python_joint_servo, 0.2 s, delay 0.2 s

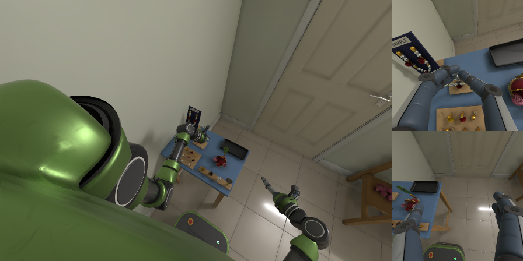R joints 16 -23 120 58 -78 44, 465 -189 275, 76 11 -64, 14 -99 0, 126, tips 0 -75 146, 12 74 147, -12 74 147. L joints 17 1 87 39 -74 34, 595 293 168, 70 11 -71, -19 -93 -33, 2, tips 0 10 145, 12 -4 146, -12 -15 147. Torso joints 810. Base. Head 32 56. Camera 92 39 1024, 47 30 -83, 54 -84 0
right.servo_j([0.273, -0.400, 2.101, 1.005, -1.360, 0.771])
right.gripper.move(0.126)
right.move_thumb(0.000, -0.075, 0.146)
right.move_index(0.012, 0.074, 0.147)
right.move_middle(-0.012, 0.074, 0.147)
left.servo_j([0.294, 0.024, 1.515, 0.686, -1.293, 0.589])
left.gripper.move(0.002)
left.move_thumb(0.000, 0.010, 0.145)
left.move_index(0.012, -0.004, 0.146)
left.move_middle(-0.012, -0.015, 0.147)
torso.move(0.810)
base.move(0.000, 0.000, 0.000)
head.move(0.567, 0.972)

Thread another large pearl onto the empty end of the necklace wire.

left.servo_j([0.300, 0.013, 1.505, 0.707, -1.257, 0.551])
left.gripper.move(0.000)
left.move_thumb(0.000, 0.009, 0.144)
left.move_index(0.012, -0.005, 0.146)
left.move_middle(-0.012, -0.010, 0.146)
head.move(0.566, 0.972)
